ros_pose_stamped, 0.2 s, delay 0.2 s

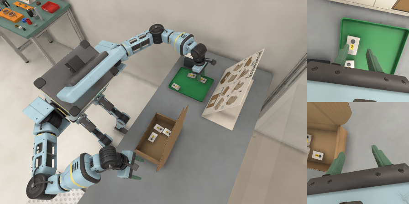R 605 -181 948, 43 23 -88, 45 -89 -1, 70. L 584 522 876, 25 -1 -97, -3 -100 1, 45. Base. Camera 814 -254 1864, -34 39 -86, 82 56 -7
right_pose: {position: {x: 0.6045, y: -0.1806, z: 0.9476}, orientation: {x: -0.943, y: -0.222, z: -0.241, w: 0.064}}
right_gripper: {position: 0.0700}
left_pose: {position: {x: 0.5838, y: 0.5224, z: 0.8758}, orientation: {x: 0.992, y: -0.012, z: 0.126, w: 0.005}}
left_gripper: {position: 0.0453}
base: {forward: 0.0000, left: 0.0000, turn_left: 0.000}

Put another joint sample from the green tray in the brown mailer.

right_pose: {position: {x: 0.6045, y: -0.1807, z: 0.9476}, orientation: {x: -0.943, y: -0.222, z: -0.241, w: 0.064}}
left_pose: {position: {x: 0.5850, y: 0.5323, z: 0.8745}, orientation: {x: 0.991, y: -0.008, z: 0.130, w: 0.000}}
